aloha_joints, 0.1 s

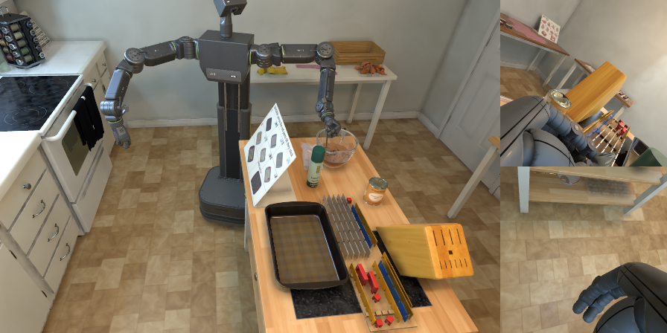R joints 95 42 -127 55 -60 62 124, 571 -394 982, -27 -44 -85, 43 74 -52, 30, tips 13 18 105, 20 60 105, 5 61 105, -8 34 55, -18 33 50. L joints 61 106 -101 104 117 31 63, 438 580 1101, 91 -35 -21, -35 -94 4, 0, tips 12 -33 103, 19 -41 105, 4 -43 104, -9 -36 47, -18 -36 43. Torso joints 832. Base. Camera 1679 447 1894, -75 -14 -64, -20 98 3
[1.072, 1.858, -1.763, 1.821, 2.036, 0.545, 1.094, 0.00, 0.012, -0.033, 0.103, 0.019, -0.041, 0.105, 0.004, -0.043, 0.104, -0.009, -0.036, 0.047, -0.018, -0.036, 0.043, 1.655, 0.729, -2.221, 0.953, -1.047, 1.089, 2.169, 0.37, 0.013, 0.018, 0.105, 0.020, 0.060, 0.105, 0.005, 0.061, 0.105, -0.008, 0.034, 0.055, -0.018, 0.033, 0.050, 0.832, 0.000, 0.000, 0.000]

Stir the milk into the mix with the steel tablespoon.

[1.091, 1.800, -1.754, 1.653, 1.888, 0.481, 1.280, 0.00, 0.019, -0.068, 0.082, 0.013, -0.018, 0.090, 0.004, -0.028, 0.096, -0.009, -0.036, 0.046, -0.018, -0.036, 0.043, 1.656, 0.730, -2.222, 0.955, -1.048, 1.089, 2.170, 0.37, 0.013, 0.018, 0.105, 0.020, 0.060, 0.105, 0.005, 0.060, 0.106, -0.008, 0.033, 0.055, -0.018, 0.033, 0.050, 0.832, 0.000, 0.000, 0.000]
